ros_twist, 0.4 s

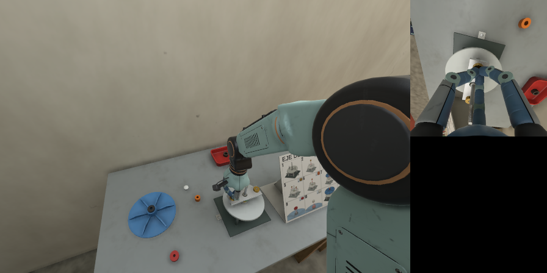R 407 46 151, 1 0 -100, 100 -7 1, 0, tips 0 -6 147, 8 4 147, -5 5 147. Base. Camera 58 200 721, 79 -9 -61, -12 -99 0

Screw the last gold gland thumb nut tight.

twist: {linear: {x: 0.000, y: 0.000, z: -0.002}, angular: {x: -0.03, y: 0.00, z: 2.25}}
gripper: {position: 0.000}
thumb: {thumb_x: 0.000, thumb_y: -0.003, thumb_z: 0.000}
index: {index_x: 0.000, index_y: 0.000, index_z: 0.000}
middle: {middle_x: 0.000, middle_y: 0.000, middle_z: 0.000}
cmd_vel: {linear: {x: 0.000, y: 0.000}, angular: {z: 0.000}}
